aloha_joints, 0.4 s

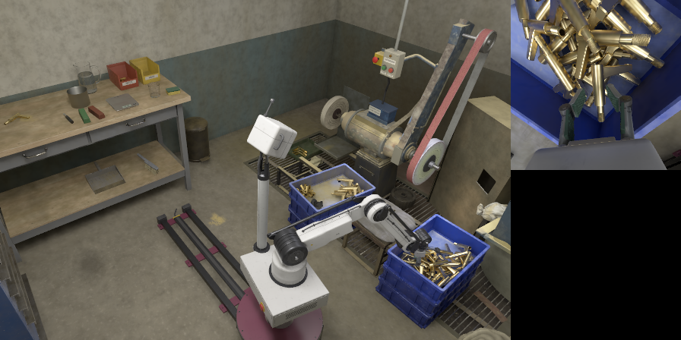R joints 6 74 140 6 77 -153, 881 -71 361, 23 7 -97, -54 -82 -19, 42. Torso joints 21. Base. Camera -651 -1061 2179, 34 73 -60, 91 -42 1
[0.111, 1.297, 2.436, 0.099, 1.348, -2.662, 0.34, 0.021, 0.000, 0.000, 0.000]

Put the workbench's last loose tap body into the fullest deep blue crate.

[0.112, 1.108, 2.349, 0.099, 1.348, -2.663, 0.34, 0.021, 0.000, 0.000, -0.001]
